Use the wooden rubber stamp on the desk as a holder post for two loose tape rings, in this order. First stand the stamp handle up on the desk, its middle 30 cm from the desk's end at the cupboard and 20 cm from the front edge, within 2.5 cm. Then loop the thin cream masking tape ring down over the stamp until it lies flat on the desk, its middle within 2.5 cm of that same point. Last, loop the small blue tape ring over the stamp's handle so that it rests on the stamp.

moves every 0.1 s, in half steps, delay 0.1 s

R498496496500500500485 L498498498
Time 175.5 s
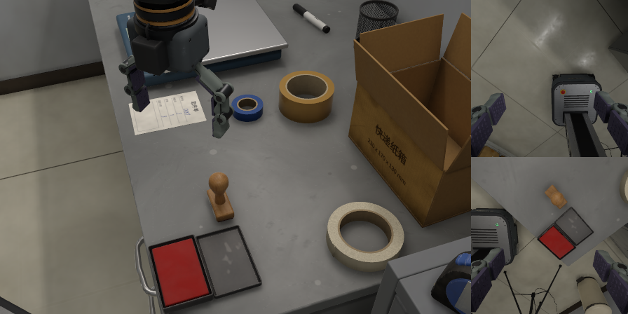C545 R476608372500600500588500453106e447502314 L340608501500600500588500453106e301557429

R508502501500500498500
R518514514
R530532530500500500467
R540558545500500500500
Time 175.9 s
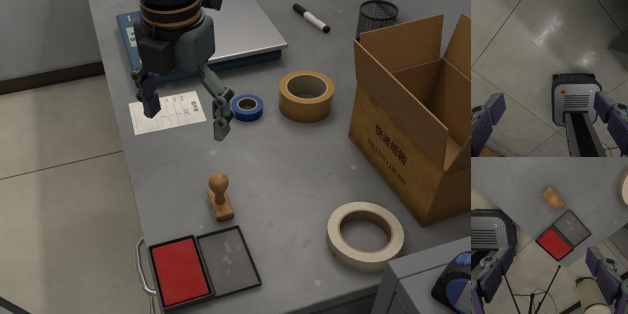C545 R478609373500600500588500453089e444509312 L340608501500600500588500453106e302557429

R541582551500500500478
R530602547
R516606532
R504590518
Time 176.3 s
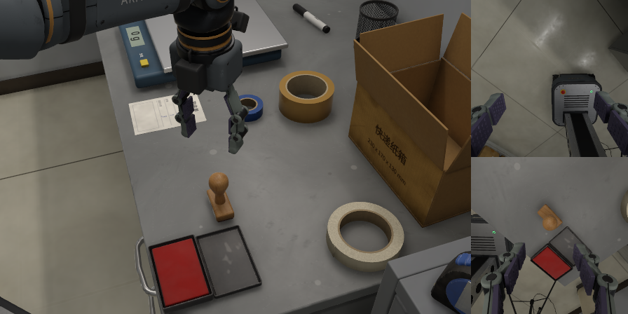C545 R485623381499600500588501453063e433539323 L340608501500600500588500453106e302557429

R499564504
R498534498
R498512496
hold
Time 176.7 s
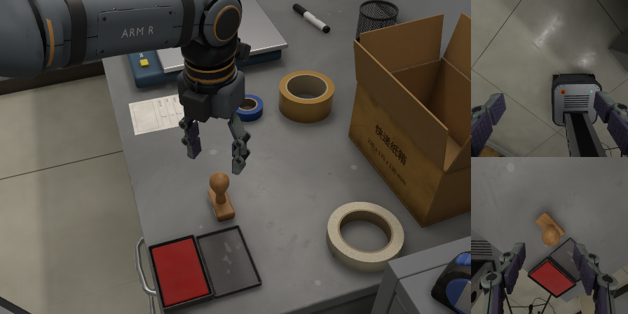C545 R486634382499600500588501453063e428546333 L340608501500600500588500453106e301557429

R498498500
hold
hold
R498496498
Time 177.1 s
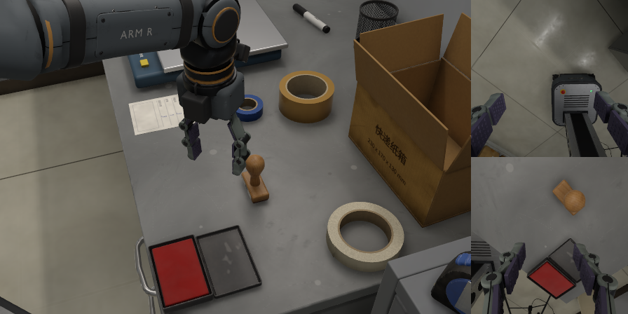C545 R486634382500600500588500453063e428547333 L340608501500600500588500453106e302557429

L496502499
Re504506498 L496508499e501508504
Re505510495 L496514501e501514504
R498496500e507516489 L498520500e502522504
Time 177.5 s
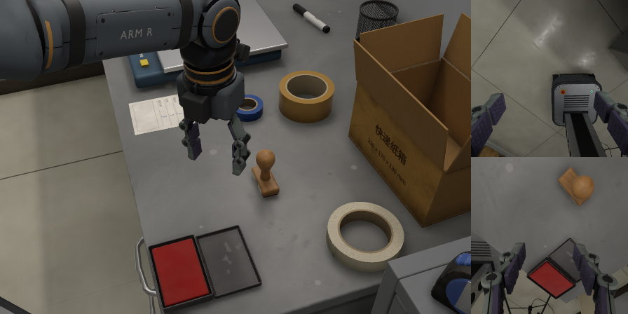C545 R486634382500600500588500453063e428547333 L340609500500600500588500453106e302557429

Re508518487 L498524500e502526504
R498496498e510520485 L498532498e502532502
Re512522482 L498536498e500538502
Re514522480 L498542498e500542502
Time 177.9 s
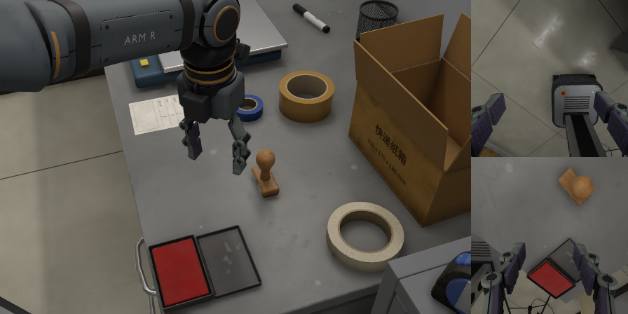C545 R486634382500600500588500453063e429549330 L340614501500600500588500453106e302562429

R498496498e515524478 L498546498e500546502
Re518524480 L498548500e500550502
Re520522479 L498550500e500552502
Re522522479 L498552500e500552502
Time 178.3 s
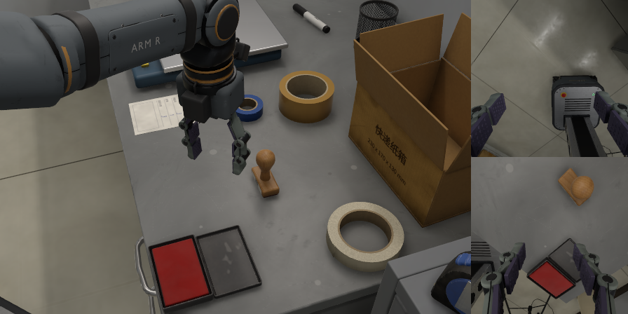C545 R486634382501600500588499453063e432553325 L340622501500600500588500453106e302569429

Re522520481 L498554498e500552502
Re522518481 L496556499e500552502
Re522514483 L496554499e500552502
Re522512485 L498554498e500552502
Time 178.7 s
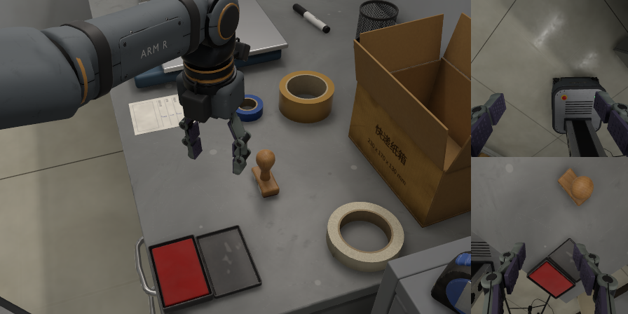C545 R486634382501600500588499453063e435556321 L340631501500600500588500453106e302578429

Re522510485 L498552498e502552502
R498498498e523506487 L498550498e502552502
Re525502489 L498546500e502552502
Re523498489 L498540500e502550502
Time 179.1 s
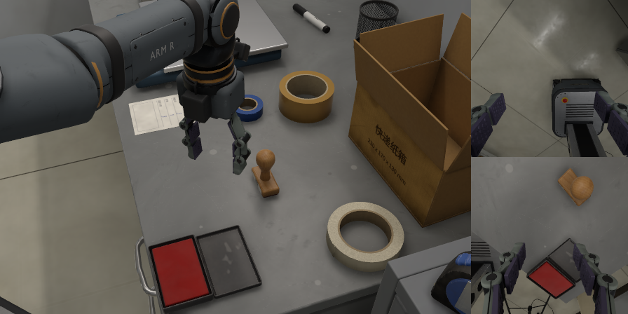C545 R486634382501600500588500453063e440556318 L340641500500600500588500453106e302587429

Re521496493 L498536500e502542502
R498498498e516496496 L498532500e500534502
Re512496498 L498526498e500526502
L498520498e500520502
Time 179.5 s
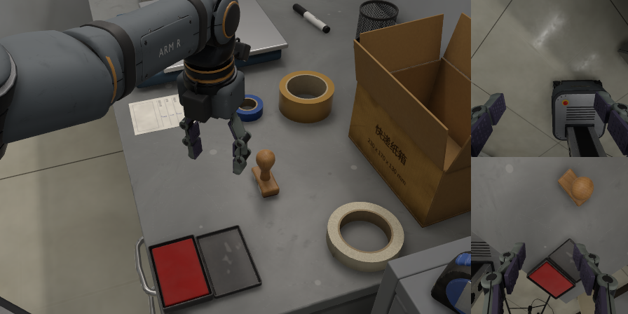C545 R486634383500600500588500453063e443555316 L340647501500600500588500453106e302595429

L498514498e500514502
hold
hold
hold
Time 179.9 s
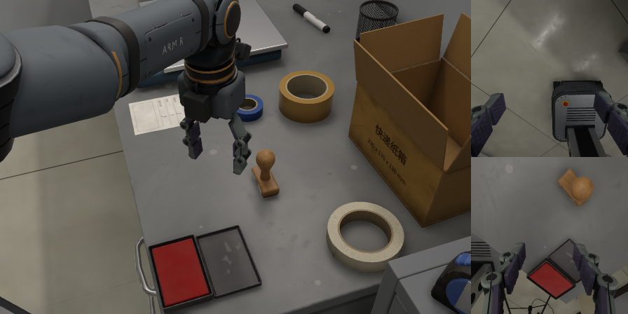C545 R486634383500600500588500453063e445554316 L340649501500600500588500453106e302598429

R517500508
R541504523
R570512543
R586522556 L498500500
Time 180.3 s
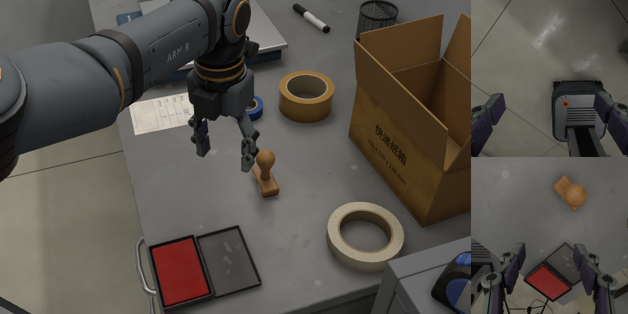C545 R490634384500600500588500453063e443560318 L340649500500600500588500453106e302598429

R580542556
R563558548
R534562530
R514554514499500496460
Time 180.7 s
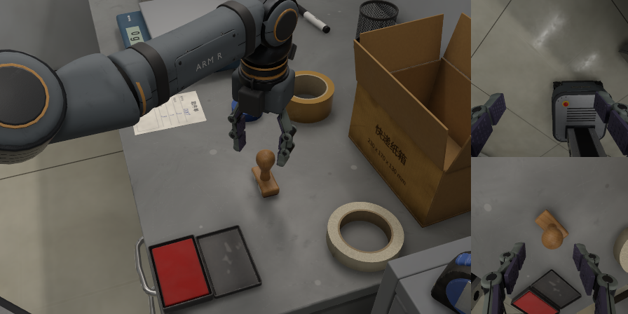C545 R504642393498600500588502453063e440576340 L340650501500600500588500453106e302598429

R502536504499500496460
R498518500499500496460
R498506500500500498460
R498500498500500498460
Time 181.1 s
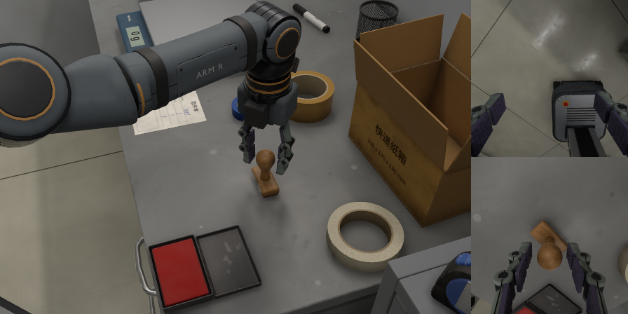C545 R505648395500600500588500453040e439579348 L340649500500600500588500453106e301598429

R498498498500500500467
hold
hold
hold
hold
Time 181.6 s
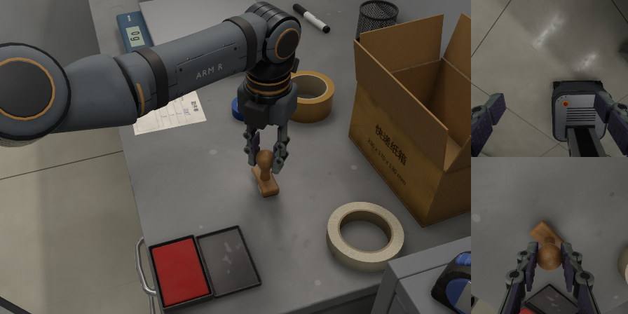C545 R505648394500600500588500453029e439579348 L340649501500600500588500453106e302598429

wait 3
R496496497
hold
hold
R496496499
hold
hold
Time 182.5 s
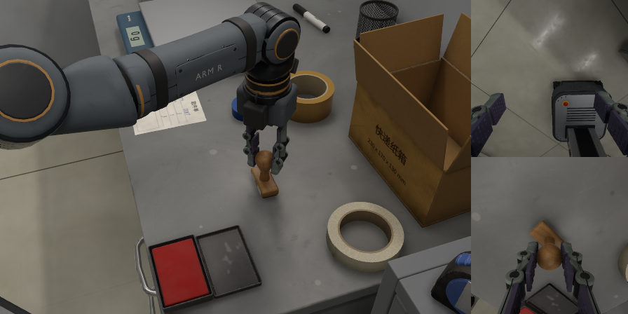C545 R504648394499600500588500453029e439579347 L340649501500600500588500453106e302598429

hold
R494476503500506498500
R491458507500514498500
R484448518500524498500
R476452529500534500500
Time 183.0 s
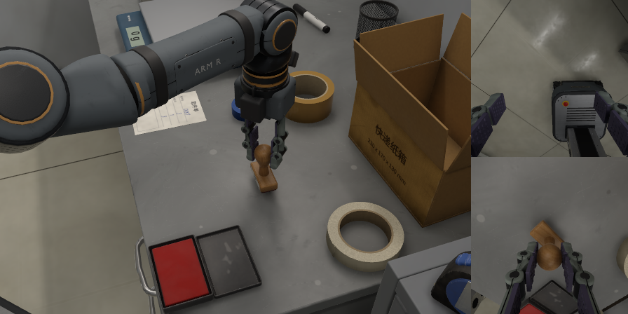C545 R504644395501600500586499449029e439579346 L340649501500600500588500453106e301598429

R469466540500540500500
R466478547500544500500
R462492549500544500500
R462502549500544500500
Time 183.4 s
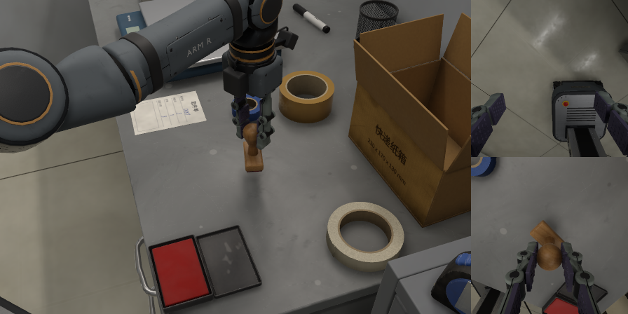C545 R499639402501600499572499431029e439579346 L340649501500600500588500453106e301598429

R465520543502538500500
R470536536502532500500
R480544521502520500500
R489542509
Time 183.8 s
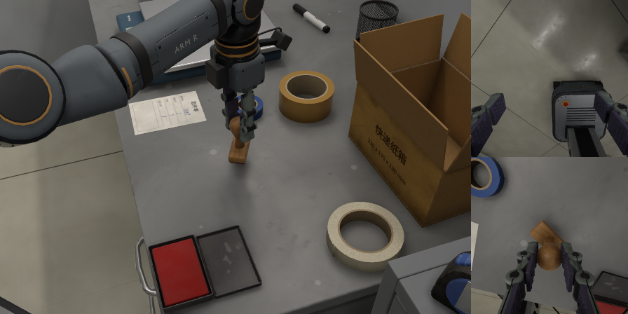C545 R494643409500600500555500417029e436583351 L340649501500600500588500453106e302598429

R496528502
hold
hold
hold
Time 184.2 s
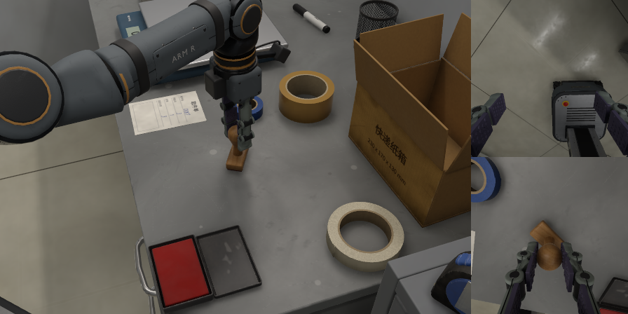C545 R494648410500600500553500415029e434584354 L340649501500600500588500453106e302598429

R496498499500500500521
hold
hold
hold
hold
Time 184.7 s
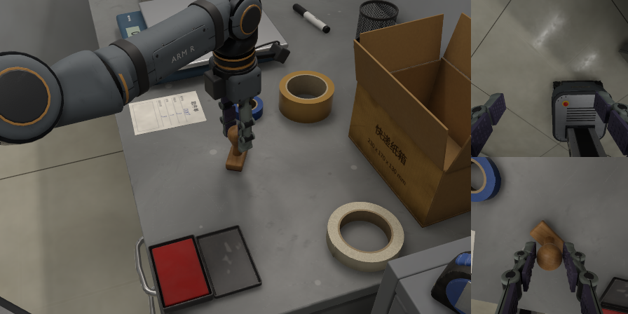C545 R493648410500600500553500415041e434584354 L340649501500600500588500453106e302598429

hold
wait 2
R498480498
R500460498500500498500
R502438498505500491500
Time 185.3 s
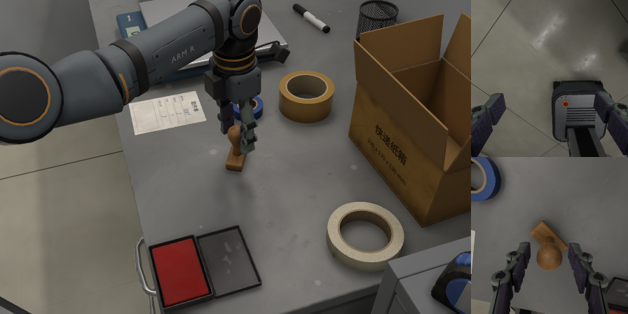C545 R493648410500600500553500415050e434584353 L340649501500600500588500453106e302598429

R507428493510500483500
R529440472513500476500
R556462446515500476500
R579488425515500478500
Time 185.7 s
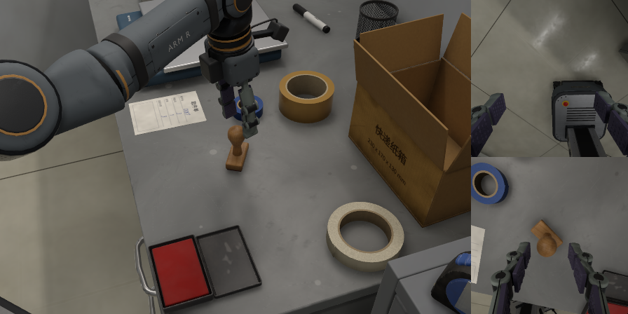C545 R495638409509600504553499415050e436582345 L340650501500600500588500453106e302598429

R590506416514500480497
R594516413512500482500
R594518413512500482500
R593518411512502480500
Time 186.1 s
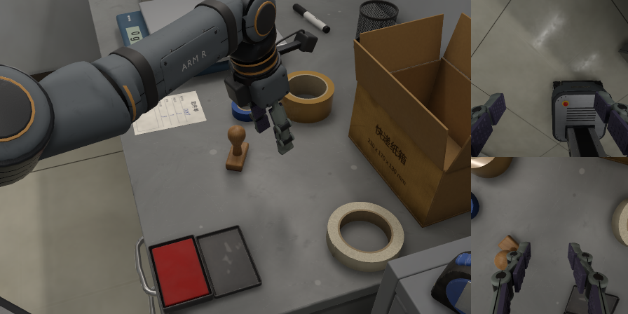C545 R509638396520597512553500415048e440574332 L340649500500600500588500453106e302598429

R592518412512502480500
R588520414510502481500
R581522423510500483500
R559528442506500487500
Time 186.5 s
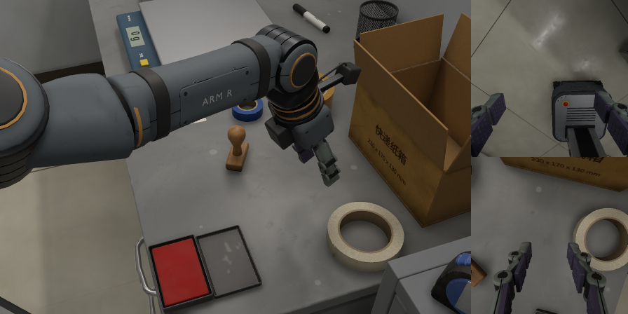C545 R525641382529594518552500415047e442570327 L340649501500600500588500453106e301598429

R536532463
R514524482
hold
R498502498
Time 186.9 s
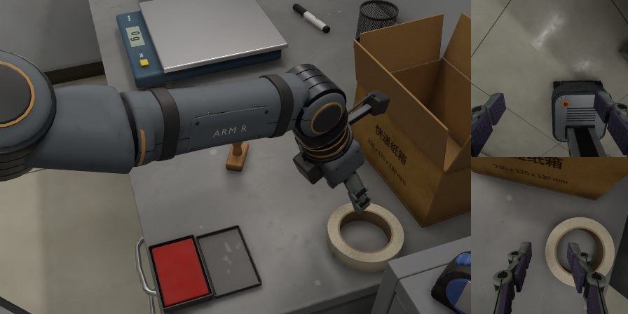C545 R534647374534592521553500415047e442571331 L340649501500600500588500453106e301598429

R496498499500500498500
hold
hold
hold
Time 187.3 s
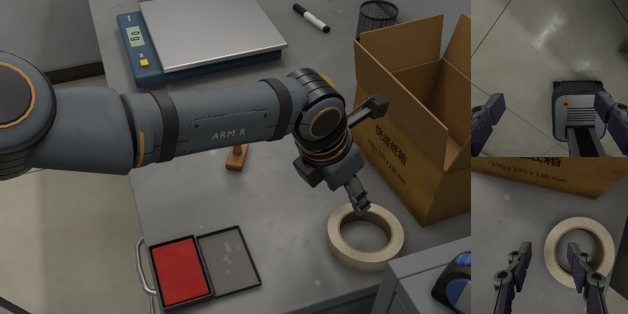C545 R534647374535591521553500415047e442571331 L340649501500600500588500453106e301598429

hold
hold
R498496500
R498494500
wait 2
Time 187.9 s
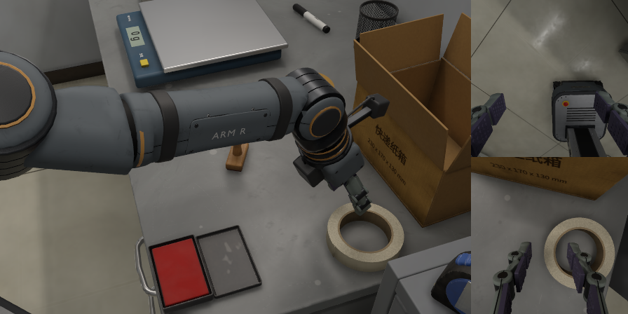C545 R534647374535591521553500415047e442571331 L340649501500600500588500453106e301598429

hold
R496518497
R495538495
R495552495
R496548497502500500460
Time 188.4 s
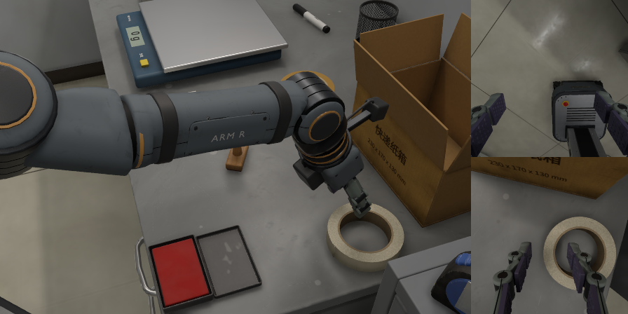C545 R534650373535591521553500415047e442572333 L340649501500600500588500453106e301598429

R496534499500500500460
R496516499500500498460
R496504499500500498460
R496498499500500498468
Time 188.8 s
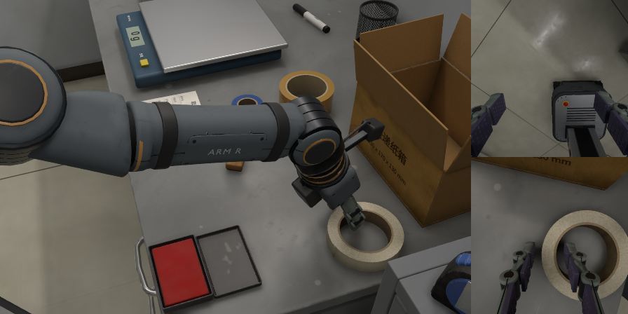C545 R534657373534591522553500415032e442574338 L340649501500600500588500453106e301598429

R496496499500500500500
hold
hold
hold
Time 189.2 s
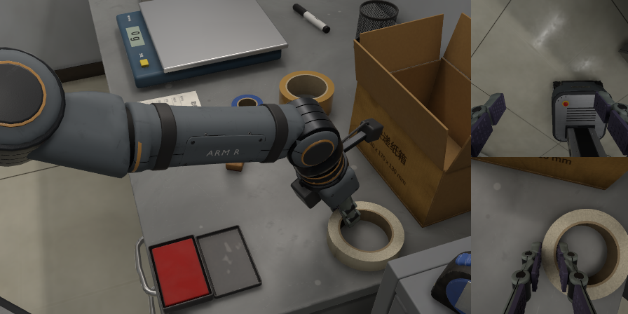C545 R534657373535591522553500415019e441575338 L340649501500600500588500453106e301598429

hold
R494476501500494500500
R489454505500488500500
R470428520500478498500
R446420537500468500500
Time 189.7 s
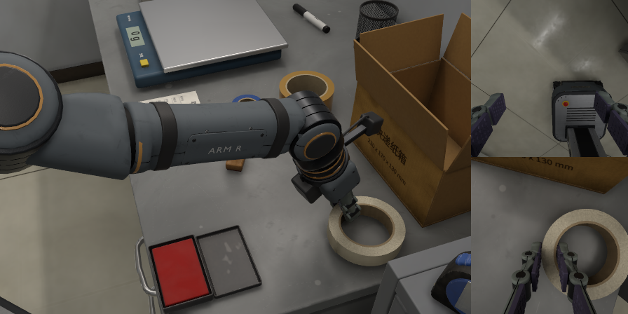C545 R533653374534591523556500417019e441574335 L340650501500600500588500453106e301598429

R420428555500460500500
R404442567500458502500
R393456574500458502500
R389462577500458502500
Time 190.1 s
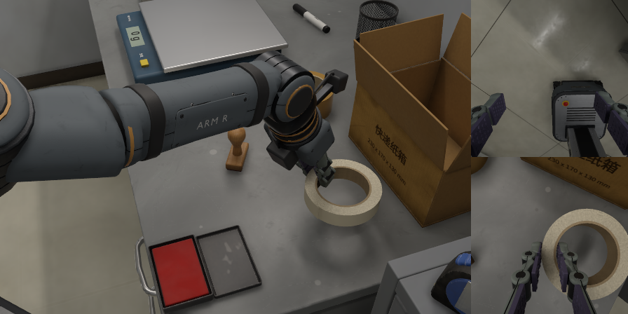C545 R521642383530591529572499431019e442566321 L340649501500600500588500453106e301598429

R389464577500458502500
R391466577500458502500
R391466575500458502500
R391466575500458502500
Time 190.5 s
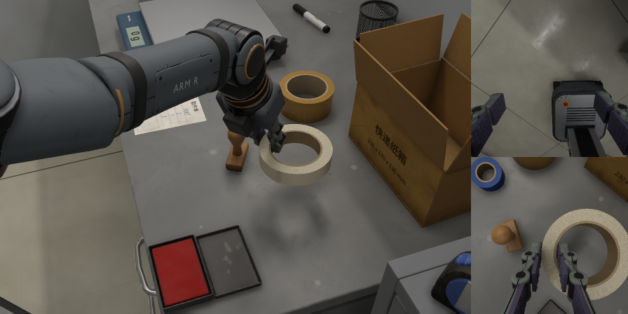C545 R503637396522591535586499449019e443558315 L340649501500600500588500453106e302598429

R394470572500458502500
R402476567502462502500
R422490554502470502500
R444504537502480500500
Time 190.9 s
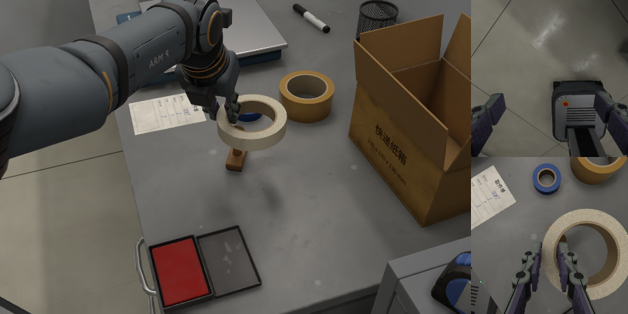C545 R486633408512591539596500470019e443559315 L340649501500600500588500453106e302598429

R468506520500488500500
hold
R494498501
hold
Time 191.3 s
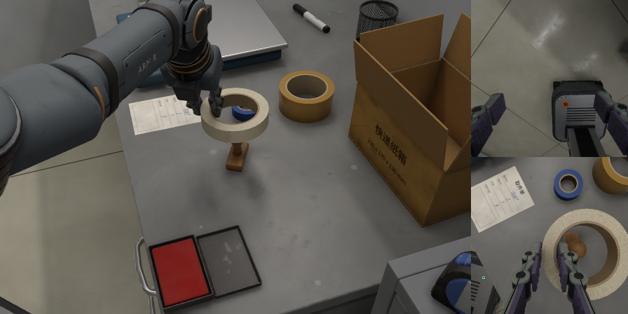C545 R481634411509591539597500477019e440566317 L340649501500600500588500453106e302598429

hold
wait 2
R498514498
R498534498
R498554498
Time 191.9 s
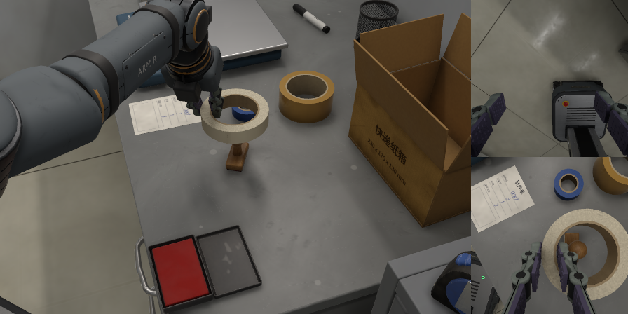C545 R481635411509591539597500477019e440567317 L340649501500600500588500453106e302598429

R498562500
R498566498
R498566498
R496558499
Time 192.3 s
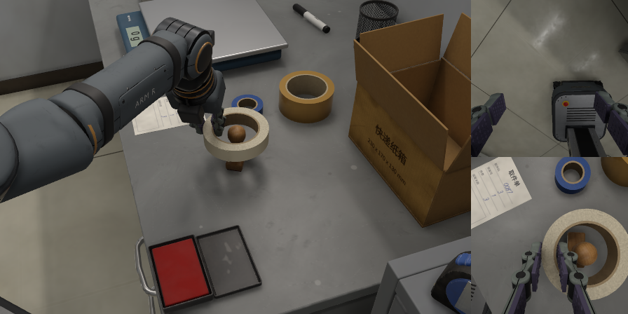C545 R481646411509591539597500478019e434577321 L340649501500600500588500453106e302598429

R496548499
R496538499
R498530498
R498518498
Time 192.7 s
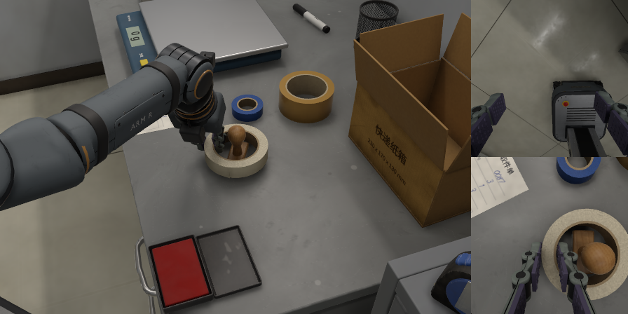C545 R481655411509591539597500478019e430583324 L340649501500600500588500453106e302598429

hold
R498500498
hold
hold
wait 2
